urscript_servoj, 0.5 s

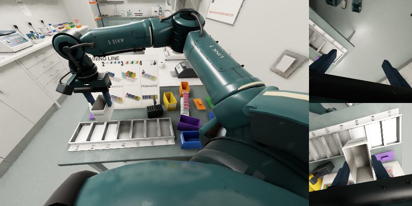R joints 109 19 -100 92 -72 86 -79, 453 -37 182, 0 0 -100, 51 86 0, 49. L joints -24 129 48 119 129 -86 52, 346 233 282, 0 0 -100, 0 100 0, 110. Torso joints 448. Base. Head -34 45. Camera 97 -46 469, 59 -40 -70, -57 -82 0
servoj([1.8962, 0.3390, -1.7468, 1.6064, -1.2653, 1.4981, -1.3742]) # right
rq_move(141) # right
servoj([-0.4228, 2.2575, 0.8326, 2.0762, 2.2460, -1.5057, 0.9066]) # left
rq_move(0) # left
set_torso([0.448])
set_base([0.000, 0.000, 0.0000])
set_head([-0.6010, 0.7781])

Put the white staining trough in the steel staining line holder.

servoj([1.8195, -0.0650, -1.7449, 1.1208, -1.2655, 1.5030, -1.4562]) # right
rq_move(154) # right
servoj([-0.4241, 2.2576, 0.8324, 2.0774, 2.2455, -1.5036, 0.9075]) # left
